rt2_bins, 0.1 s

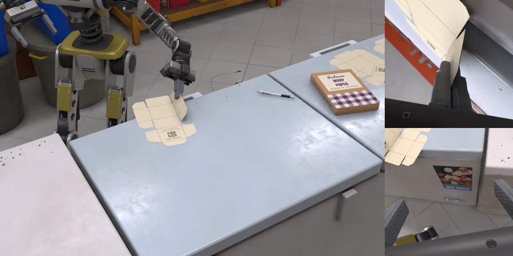R 330 2 251, 33 68 -66, 90 -44 0, 110. L 259 472 35, 88 18 -44, -43 72 -55, 0. Camera 1677 906 1044, -76 -21 -62, -25 97 -1

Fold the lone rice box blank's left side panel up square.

0 128 128 128 128 128 128 0 142 119 129 139 134 121 249
